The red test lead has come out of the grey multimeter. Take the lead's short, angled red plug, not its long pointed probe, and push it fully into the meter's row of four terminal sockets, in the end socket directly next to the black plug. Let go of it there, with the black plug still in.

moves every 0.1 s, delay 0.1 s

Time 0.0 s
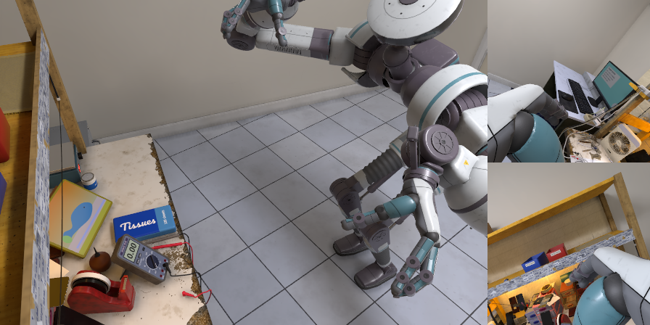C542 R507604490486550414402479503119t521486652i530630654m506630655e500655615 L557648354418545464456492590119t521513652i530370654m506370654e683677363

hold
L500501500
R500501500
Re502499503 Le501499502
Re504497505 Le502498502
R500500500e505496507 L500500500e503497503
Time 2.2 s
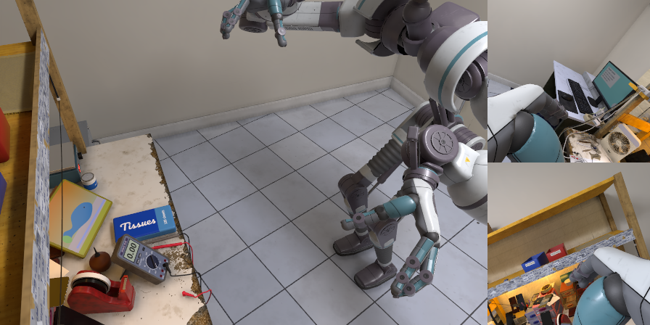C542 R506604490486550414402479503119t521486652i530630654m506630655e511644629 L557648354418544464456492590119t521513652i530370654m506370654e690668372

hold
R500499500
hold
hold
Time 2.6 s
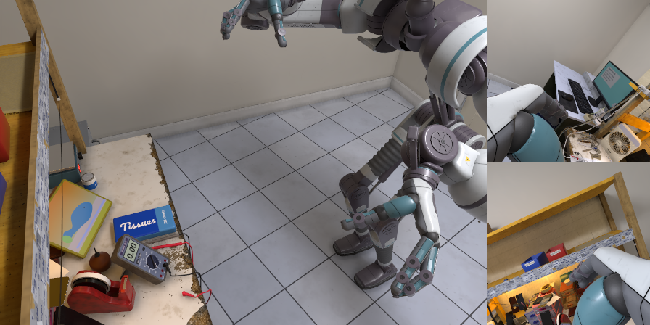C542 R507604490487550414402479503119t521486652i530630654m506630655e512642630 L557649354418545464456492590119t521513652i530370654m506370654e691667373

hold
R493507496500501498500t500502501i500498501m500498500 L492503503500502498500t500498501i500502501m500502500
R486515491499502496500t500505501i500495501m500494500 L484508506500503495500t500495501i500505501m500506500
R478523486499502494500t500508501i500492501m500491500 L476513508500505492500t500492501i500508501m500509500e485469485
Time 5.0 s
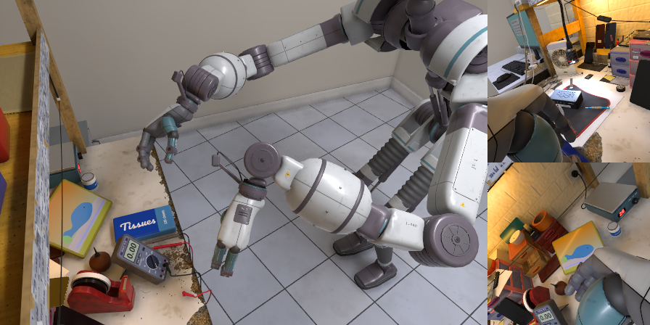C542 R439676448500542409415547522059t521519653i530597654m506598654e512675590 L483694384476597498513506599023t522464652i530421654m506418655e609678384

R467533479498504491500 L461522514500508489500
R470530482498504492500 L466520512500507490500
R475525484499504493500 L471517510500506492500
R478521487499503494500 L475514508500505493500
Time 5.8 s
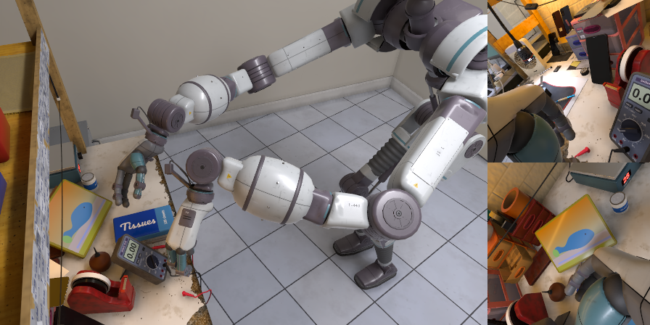C542 R419697436501538408427564525059t521519653i530597654m506598654e512675567 L461708393500600500530500596027t521466653i530418655m506418654e583674399

hold
R501499500
L500500500
L499504498t500497500i500503500m500503500
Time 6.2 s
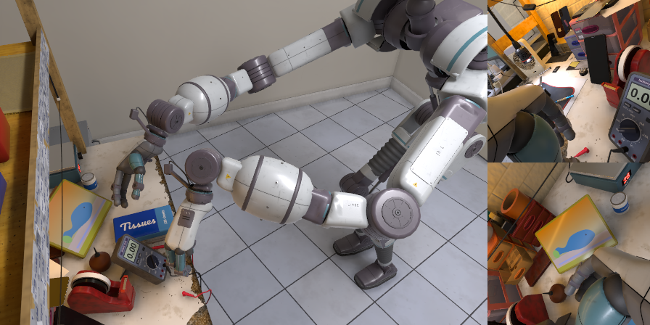C542 R419696436501538408427563526059t521519653i530597654m506598654e512674566 L461708393500600500530500595027t521466653i530418655m506418654e582674399

L499509495i500502500m500500501
L500516492t500494499i500504499m500501500
L500520490500499500500t500499500i500501500m500502500
L499522488t500499500i500502500m500501500e503504500
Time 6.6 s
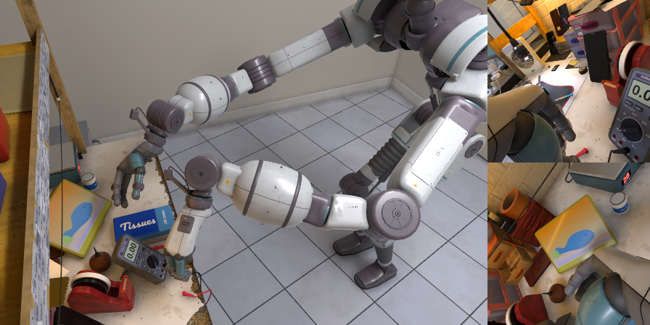C542 R419697436500538408427563526059t521519653i530597654m506598654e512674566 L461712391500600500530500595021t521462653i530421654m506419654e583675400

L499523488t500502500i500500501m500501500e503503499
L499523488t500499500i500501500
L499523488t500500501i500499500
L499521490
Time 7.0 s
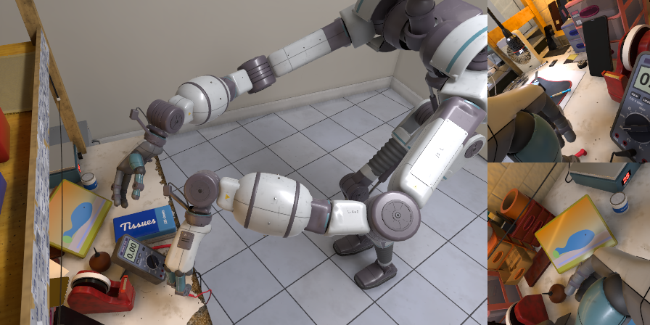C542 R419697436500538408427563526059t521519653i530597654m506598654e512674566 L461721386500600500529500596020t521462653i530422655m506421654e584676400

L499519492
L500517495
L500515498
L500512500
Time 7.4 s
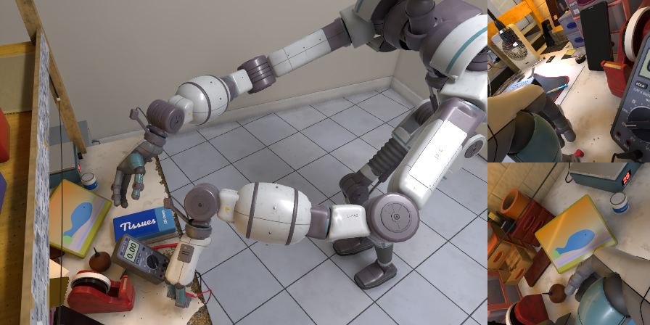C542 R419697436500538408427563526059t521519653i530597654m506598654e512674566 L460729383500600500529500596021t521462654i530421655m506421654e584679401

L500509500
L500505500
L500503500
hold
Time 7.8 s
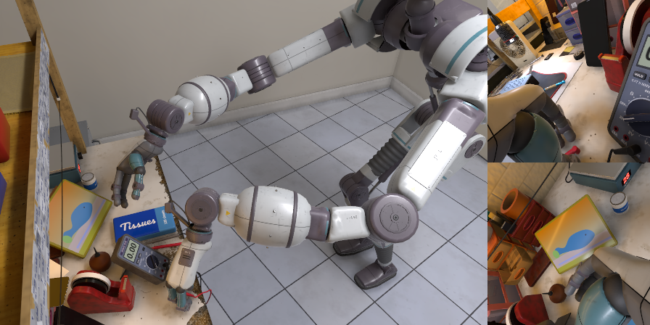C542 R419697436500538408427563526059t521519653i530597654m506598654e512674566 L460732383500600500529500596021t521462654i530421655m506421654e585680402

L500500500500499500500
hold
hold
L499500500
L499501500t500497500i500502500m500502500
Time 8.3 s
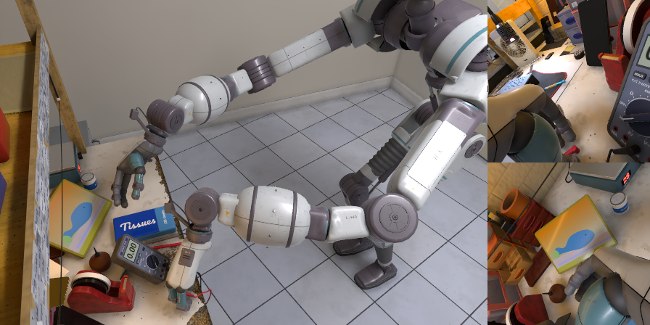C542 R419697436500538408427563526059t521519653i530597654m506598654e512674566 L460732383500600500528500596021t521462654i530421655m506421654e584680402

Lt500493500i500505500m500505500
Li500505500
Lt500494500i500505500m500505500
Lt500494499i500505500m500505500
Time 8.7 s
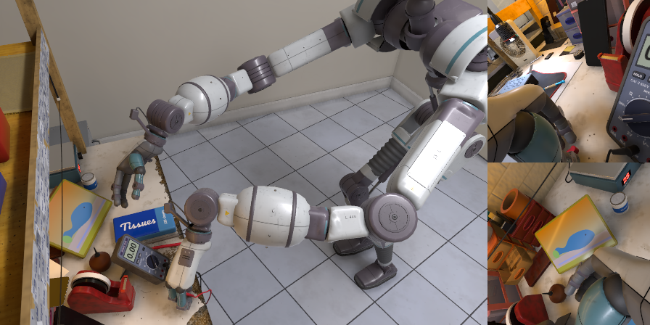C542 R419697436500538408427563526059t521519653i530597654m506598654e512674566 L460732383500600500528500596012t521457654i530425655m506425654e584680402

Lt500494500i500505500m500505500
Lt500499500i500501500m500505500
Lm500505500
Lt500495498i500504499m500501499
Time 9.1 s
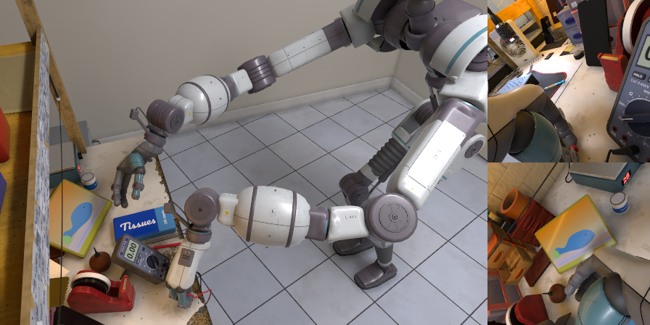C542 R419697436500538408427563526059t521519653i530597654m506598654e512674566 L460732383500600500528500596004t521454654i530428655m506429655e584680402

Lt500490497i500507498
Lt501488496i500509497m500500498
Lm500502499
hold
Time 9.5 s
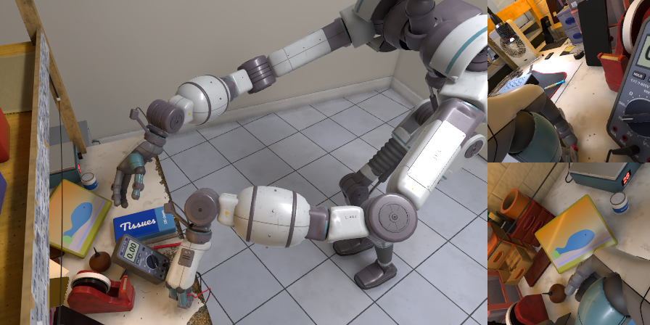C542 R419697436500538408427563526059t521519653i530597654m506598654e512674566 L460732383500600500528500596002t521453653i530429655m506430654e584680402

L500498500t501493498i499506498m500502500
L500495500
L500490500
L500487500i500506498
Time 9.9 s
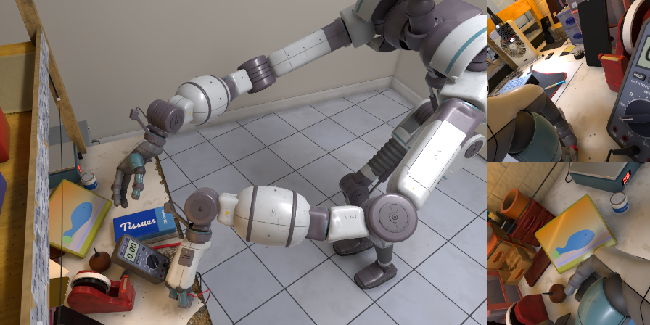C542 R419697436500538408427563526059t521519653i530597654m506598654e512674566 L460732383500600500528500596002t521453653i530429655m505431655e584680402

L500485500e500492495
L500485500
L500490500
L500496501
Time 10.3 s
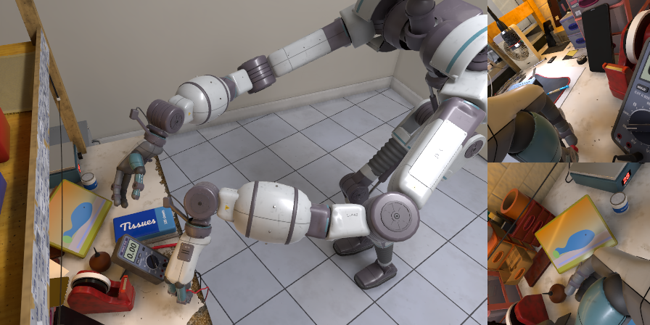C542 R419696436500538408427563526059t521519653i530597654m506598654e512674566 L460726383500600500528500596002t521453653i530429655m505431655e584678401

hold
hold
hold
R500504493 L499498501502496502500
R501509485 L499496503504492504500
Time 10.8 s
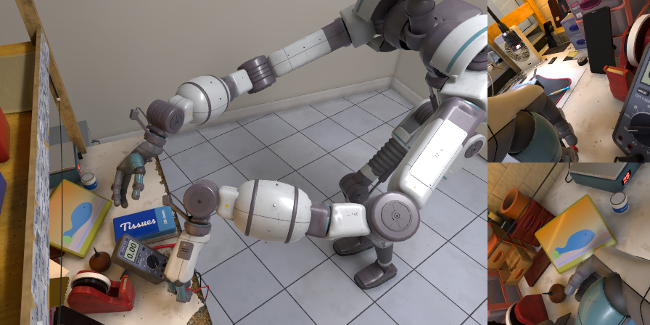C542 R419697436500538408427563526059t521519653i530597654m506598654e512674566 L460725383500600500528500596002t521453653i530429655m505431655e584677400

R502514477501499500500 L498495505506488505500
R501516474 L498495505506486505500
R502516472501499501500 L498494506506484505500
R502517473 L499495506506484506500
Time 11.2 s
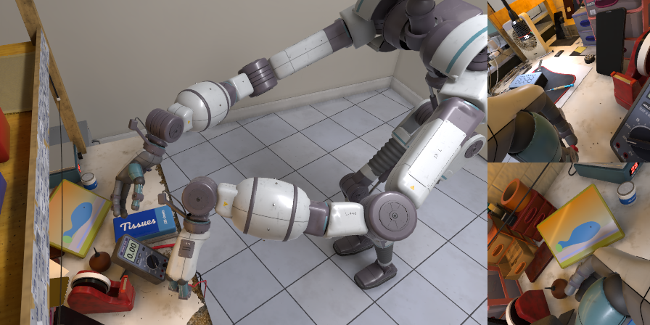C542 R419700429501539408427563525059t521519653i530597654m506598654e512674558 L459723385494600506517495598002t521453653i530429655m505431655e582678403

R502514475 L498495509507484506500
R502512477 L498496509507485506500
R501509480 L498496510507485505500
R500508483 L498498509506485505500e496503507
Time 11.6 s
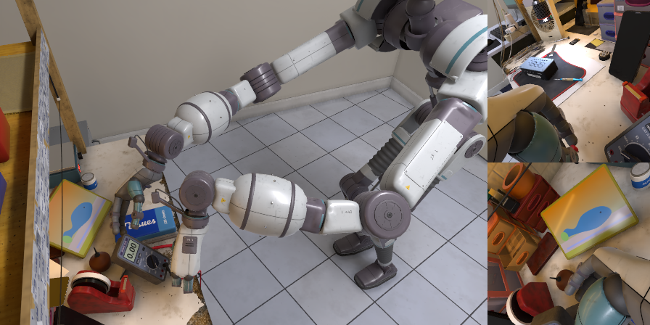C542 R420707418502539408426563525059t521519653i530597654m506598654e514672548 L458721389482598513493485599002t521453653i530429655m505431655e581681406

R500507485 L498498509506484506500
R501506488t500502500i500499500m500499500 L499499508507484506500
R501503493t500505500i500495500m500496500 L499499509507485506500
L499500509507485505500
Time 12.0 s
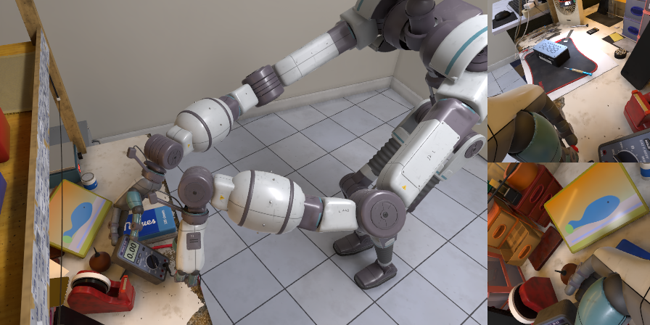C542 R420710411502539408426563525058t521519653i530597654m506598654e516671540 L457720392471594517474475593002t521453653i530429655m505431655e579683409

R499500500t500504500i500496500m500496500 L499500510506485506500
Rt500504500i500496500m500496500 L499500510507484506500
R500500500i500496500m500496500 L499501511507484506500
Rt500503500i500496500m500496500 L499501510507485505500
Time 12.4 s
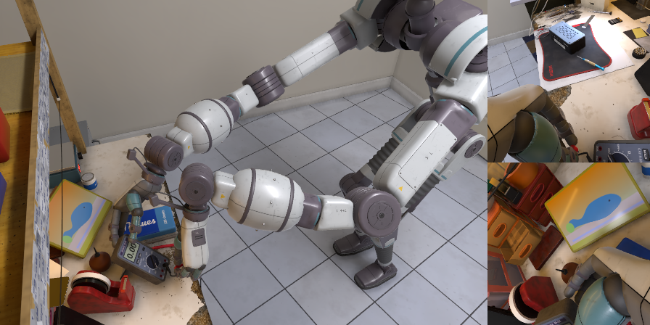C542 R420711411502539408426563525049t522523653i530592654m506593654e516670539 L456720396461590518460465585002t521453653i530429655m505431655e579686413

Rt500503500i500496500m500496500 L499501510506485505500e499507509
Rt500504500i500496500m500496500 L499500510506485506500
Rt500504500i500496500m500496500 L499501509507484506500
Rt500504500i500496500m500496500 L499502509507485506500
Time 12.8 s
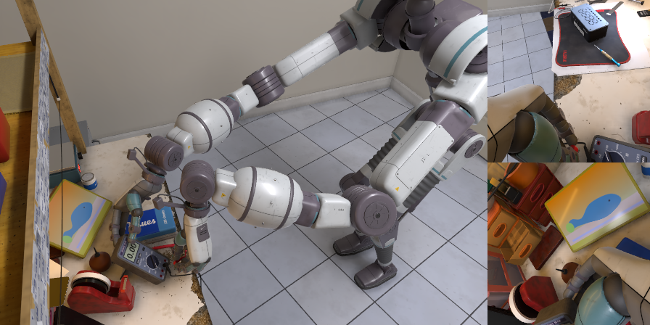C542 R420710411502539408426563526039t522528653i530586654m506587654e516670539 L455720400449584516445453569002t521453653i530429655m505431655e578690418

Rt500504500i500496500m500496500 L498502509507485506500
Rt500504500i500496500m500496500 L498502508506485506500
Rt499504500i500501500m500496500 L497503509506485505500
Rt499500500i500499500m500501500 L495504510506487505500
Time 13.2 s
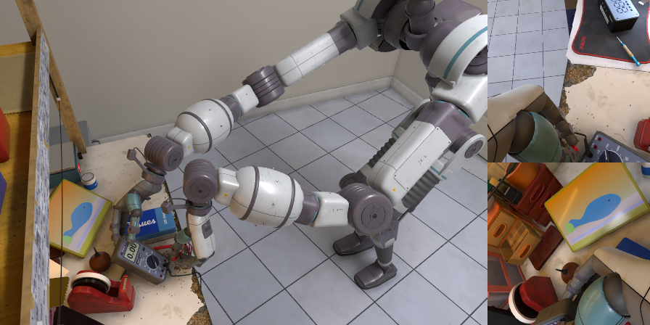C542 R420711411502539408426563526031t522532653i530582655m506583654e516670539 L455720403440579513437443553002t521453653i530429655m505431655e578694423

R500501500t501512497i500491498m500497499 L494506508505488505500
R499503500t502524493i500482495m500493497 L493508505505489504500
R500504500t504534488i500478492m500489496 L494508503504491503500
R500505500 L494506501503492503500e498501504
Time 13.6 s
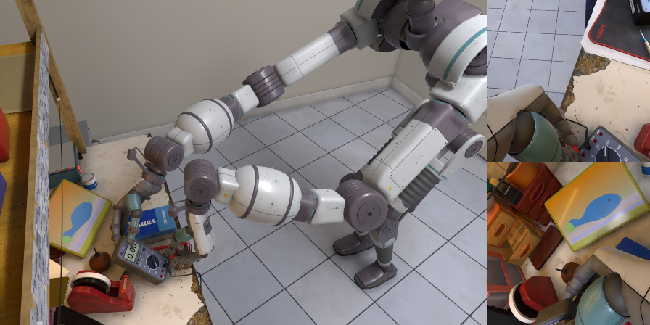C542 R420711411502539408426563525027t522534653i530580654m506581654e516670539 L452722407432573507433434534002t521453653i530429655m505431655e577697428

Rt503534488i499478492m500489496 L496504500502495502500
hold
hold
Rm501490497 L500501500
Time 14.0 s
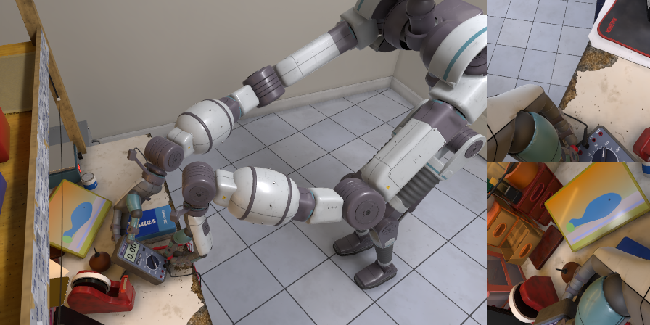C542 R420711410502539408426563525025t522534653i530579654m506580653e516671539 L450724407430571504432432527002t521453653i530429655m505431655e576697430

hold
hold
hold
hold
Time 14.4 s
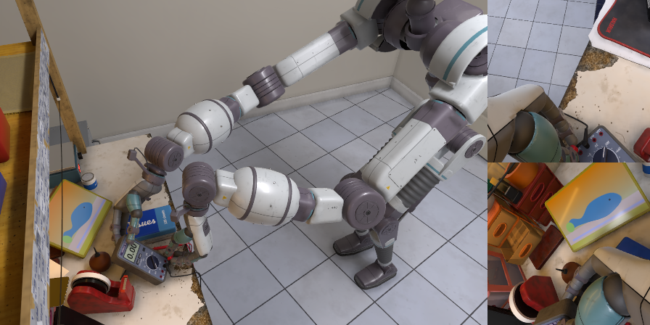C542 R420711411502539408426563525025t522534653i529579654m506580654e516671539 L450724407430571504432432527002t521453653i530429655m505431655e576697430

hold
hold
L499501499
hold
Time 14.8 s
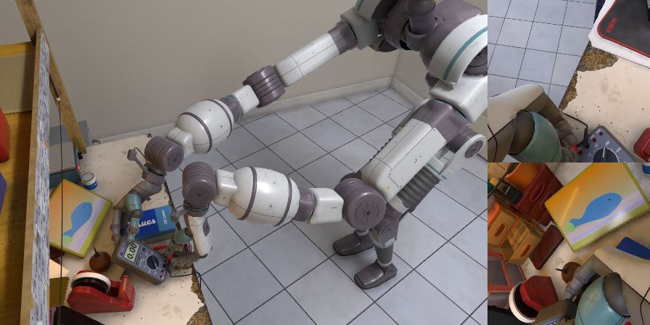C542 R420711411502539408426563525025t522534653i529579654m506580654e516671539 L450724407430571504432432527002t521453653i530429655m505431655e576697430

L498501499502500500500
L498501497505501499500
L497502496506502498500
L496504497
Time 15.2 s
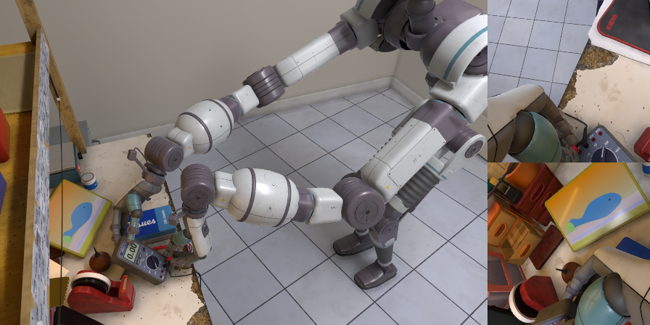C542 R420711411502539408426563525025t522534653i529579654m506580654e516671539 L450724406430571507432431525002t521453653i530429655m505431655e576697430

L496505500
L496504501t502493498m501502498
L496503500
L496503499
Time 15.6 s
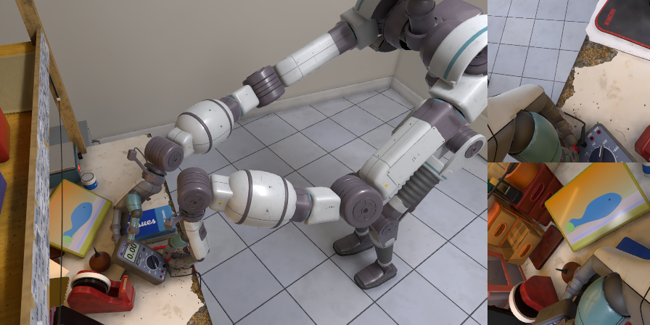C542 R420711411502539408426563525025t522534653i529579654m506580654e516671539 L449726407431572510432431524002t521453653i530429655m506431654e574695430

L498503500
hold
L499502500t502491498m500502500
Lt502490497i500507498
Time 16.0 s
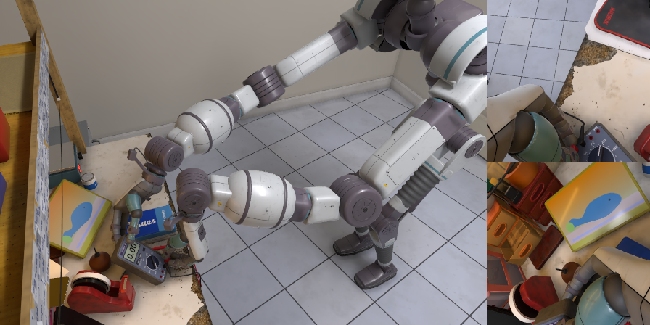C542 R420711411502539408426563525025t522534653i529579654m506580654e516671539 L448726406431572509432431524002t521453653i530429655m506431653e574695430

Lt502489497
Li499508498m500502499
Lt502490497i499508497
hold
